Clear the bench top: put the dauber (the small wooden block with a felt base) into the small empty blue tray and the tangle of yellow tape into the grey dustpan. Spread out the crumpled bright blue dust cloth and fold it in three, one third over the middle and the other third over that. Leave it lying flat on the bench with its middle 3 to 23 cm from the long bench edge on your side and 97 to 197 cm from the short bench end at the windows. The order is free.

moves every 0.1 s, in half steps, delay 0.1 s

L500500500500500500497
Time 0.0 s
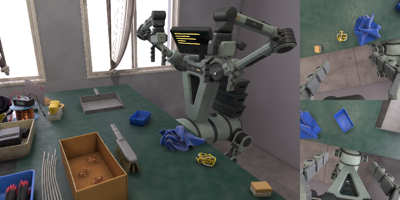C519 R506548543500600500459500591116e484510622 L556552440500600500459500591116e630514476

L504506492500502500500
L508514479500504500491
L516526459500506500500
L525538441500510500490
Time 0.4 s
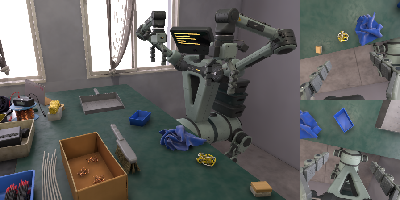C519 R506548543500600500459500591116e484510622 L558555435500600500461500592107e631517475

L531546427500512500500
L532550424500514500490
L531552425499514498500
L526550424497514499491e490524482
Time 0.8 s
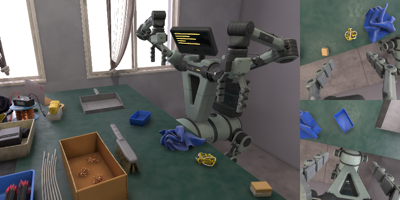C519 R506548543500600500459500591116e484510622 L564564421499600501470499595092e631524471

L526552424497514499500e489522485
L530554423497514499490
L529552421498514501500
L529550419498514501491
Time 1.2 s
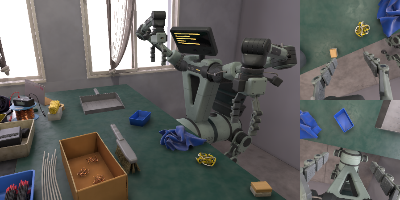C519 R506548543500600500459500591116e484510622 L572577402500600501482499598078e627531465

L529550421497514499500
L531550425497514499497
L525558441498510501500
L515570462
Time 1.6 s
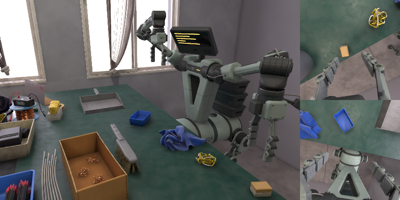C519 R506548543500600500459500591116e484510622 L578589387500600502491498600070e619536460

L508566479496502499500
L501550489
L499528496
L499510498
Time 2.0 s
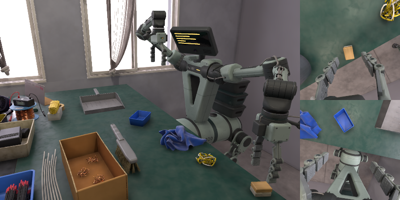C519 R506548543500600500459500591116e484510622 L579600384500600500492500600070e619540459

hold
hold
L500508500
L502520499501500502497
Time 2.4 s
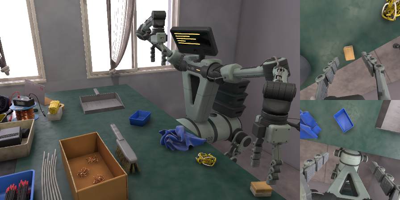C519 R506548543500600500459500591116e484510622 L579601384500600500492500600070e619541459

L502534499
L502544499
L502548499500502500496
L502546499
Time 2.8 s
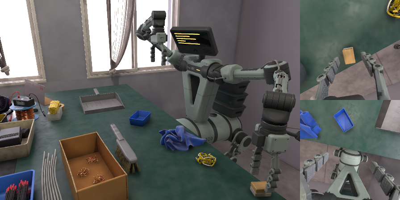C519 R506548543500600500459500591116e484510622 L580609384500600500492500600065e620544459

L503534497500500500500e495504497
L503522497
L502510499
hold
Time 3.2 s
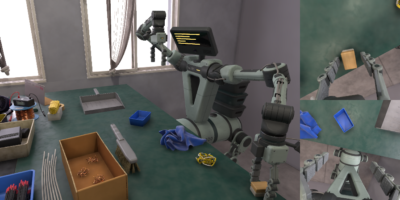C519 R506548543500600500459500591116e484510622 L580616383500600500493499600065e620546458

hold
hold
L499500498500500500462
hold
hold
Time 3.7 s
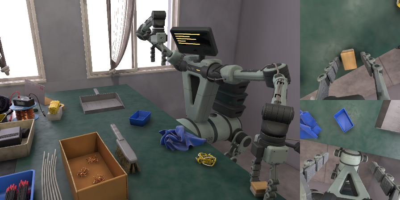C519 R506548543500600500459500591116e484510622 L580616383500600500493500600064e620546458

hold
hold
hold
hold
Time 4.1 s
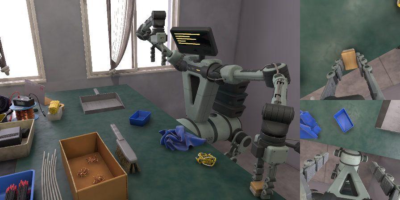C519 R506548543500600500459500591116e484510622 L580616383500600500493500600034e620546458

hold
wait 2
R497500509 L498482501
R492502520 L496462501
R486502534 L490436503
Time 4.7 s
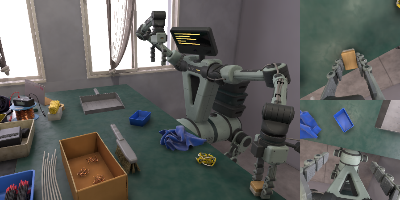C519 R506548544500600500459500591116e484510623 L580615383500600500493499600034e620546458

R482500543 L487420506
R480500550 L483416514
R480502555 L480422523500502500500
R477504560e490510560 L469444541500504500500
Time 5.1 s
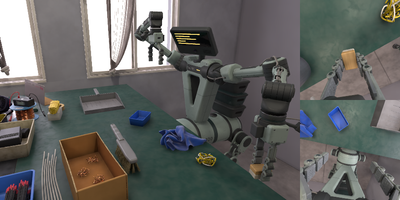C519 R502548553500600500459500591116e481512632 L577599385499600500493500600034e619539459

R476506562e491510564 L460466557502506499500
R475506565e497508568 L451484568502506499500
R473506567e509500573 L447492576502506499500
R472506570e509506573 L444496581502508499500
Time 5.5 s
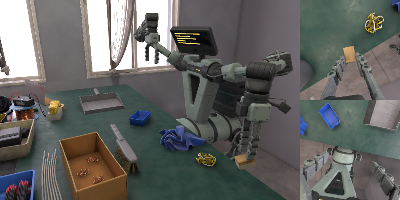C519 R497550567500600499459501591116e479514646 L569590396500600500497500600026e623535462

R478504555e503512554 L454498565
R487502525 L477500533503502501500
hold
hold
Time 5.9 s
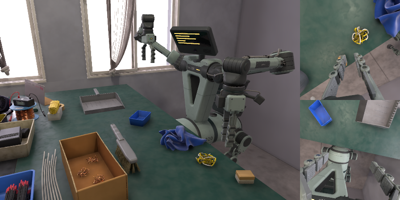C519 R492551578500600499458501591116e480516658 L560589409501600500500500600027e625535463

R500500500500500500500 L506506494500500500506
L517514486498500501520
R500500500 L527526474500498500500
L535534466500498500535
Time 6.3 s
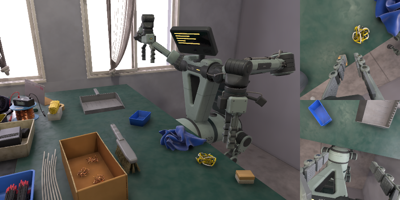C519 R492551578500600500458500591116e480516658 L562591407500600500500500600027e627538462

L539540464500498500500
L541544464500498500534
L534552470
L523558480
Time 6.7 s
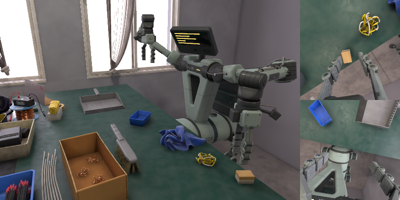C519 R492551578500600500459500591116e480516658 L571600399500600500498500600065e629545461

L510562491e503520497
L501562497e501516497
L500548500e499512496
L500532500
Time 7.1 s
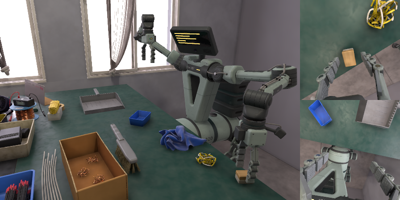C519 R492551578500600500459500591116e480516658 L573613397500600500499500600067e629549461

L500516500
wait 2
L500500500500500500460
L500500500500500500460
L500500500500500500460
hold
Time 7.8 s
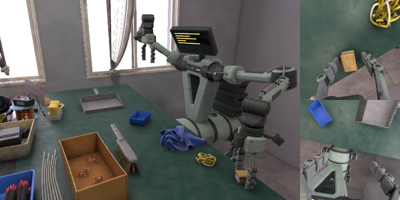C519 R492551578500600500459500591116e480516658 L573617397500600500499500600067e630550461

hold
L500500500500500500460
L499502498500500500460
L499504498500500500460
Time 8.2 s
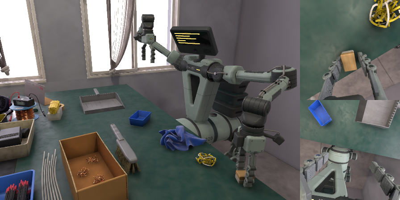C519 R492551578500600500459500591116e480516658 L573616397500600500499500600041e630550461

hold
hold
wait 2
R499500503 L498492501
R496500508 L496476501
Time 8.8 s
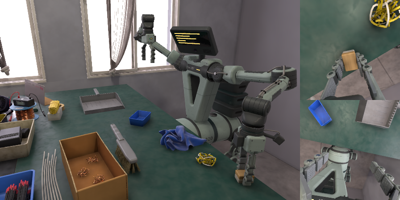C519 R492551578500600500459500591116e480516658 L573616397500600500499500600034e630550461

R493502517 L492452502
R491502524 L490438503
R488502527 L488438508
R488502527 L484444516
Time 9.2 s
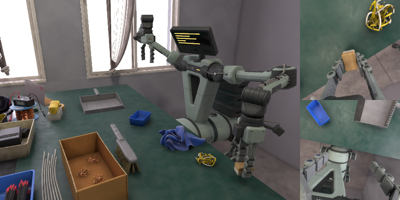C519 R491551581500600499459500591116e480517661 L571607398500600500499500600034e629548461

R487504531 L474458529500502500500e497472505
R488504533 L464472545500504500500e499478504
R486502536e514502537 L459484555500506500500e504486505
R486502536e522496541 L456492558503506501500
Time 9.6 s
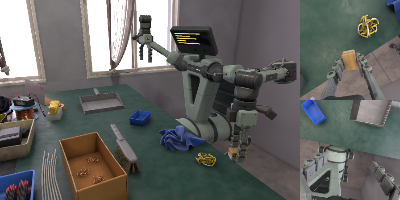C519 R488552588500600499458501591116e481520668 L566598404500600500500500600034e628543462

R488502535e516502537 L454494561503506501500
R486502536e510510532 L453496561501506502500
R485502538 L452494560501506502500
R485502538 L453496561502506499500
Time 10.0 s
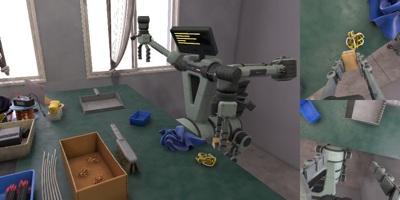C519 R485552596500600499459501591116e484521676 L556596418500600499505501600034e628540462

R485502538 L453494563502506499500
R485502538e517508532 L455494563501506502500
R487502538e522502535 L456494560501506502500
R487500538e519508532 L456494560501506502500
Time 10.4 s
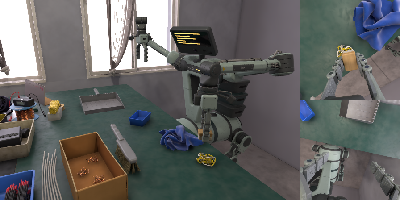C519 R481553606500600499458501591116e488525685 L544595433501600499510500600034e623534463

R487502538 L454492561
R486502536 L454492561503504501500
R486502536 L454492561503506501500
R486504536 L453494561501506502500
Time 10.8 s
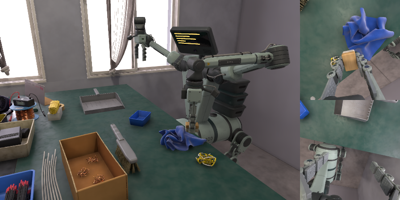C519 R479553613500600499458501591116e490528690 L535593445501600500513500599034e618528463

R488504535 L453496561501506502500
R490504533 L454498561501506502500
R491504530e518506524 L454500559501506502500
R492502526e519500521 L450500560503506501500
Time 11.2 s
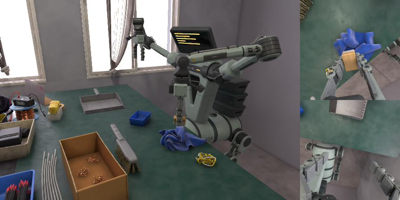C519 R476554621500600499459501591116e492532695 L525593459501600499518500598034e609520465

R492502526e518500517 L450500560503506501500
R492502526e518502517 L452500560501506502500
R494502527e519502519 L452500560501506502500
R492502528e519502519 L453500561501506502500
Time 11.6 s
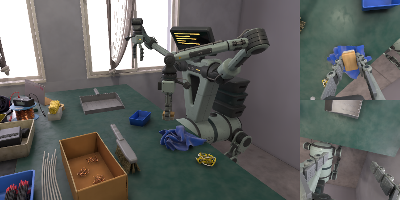C519 R474554627500600499458501591116e496532699 L514593473501600500522500598034e597513468

R492502526e520502517 L452500560501506502500e449492510
R493502525e520502517 L454500559501506502500e449504504
R493502525e519500515 L451500558501506502500e448512500
R492502526e518502515 L449498558501506502500e445518499
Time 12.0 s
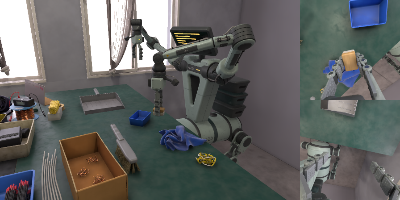C519 R472555633500600499458501591116e502533704 L503593488501600500527500596034e581511471

R492504526e518504515 L450500560e442524497
R493504525e517502513 L452500560501504502500e442524502
R493502525e519502513 L453504561503506501500e441512513
R493502525e516502512 L454508559503506501500e442502523
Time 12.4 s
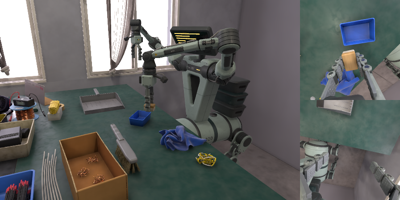C519 R471556638500600499458501591116e505533706 L493593500500600500530500595034e571515472

R494504521e514502510 L458514553501506502500e447510517
R497502516e511500507 L466520545e453532503
R499500509e508498504 L476520531e464542493
R499500504 L487518519e478538490
